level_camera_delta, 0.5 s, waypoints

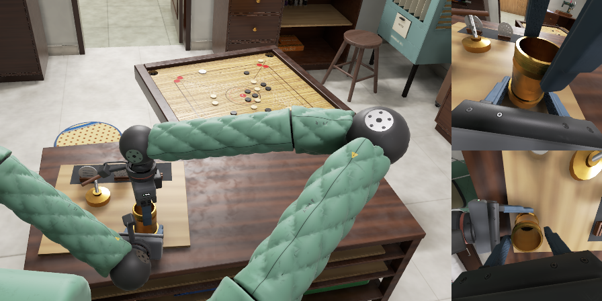R -151 803 745, 0 100 0, -32 0 95, 70. L -151 878 744, 0 42 91, 100 0 0, 68. Camera 904, 4 63 78, 100 -7 0

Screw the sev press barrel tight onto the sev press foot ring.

R500500500500396500500 L500500500500500500490
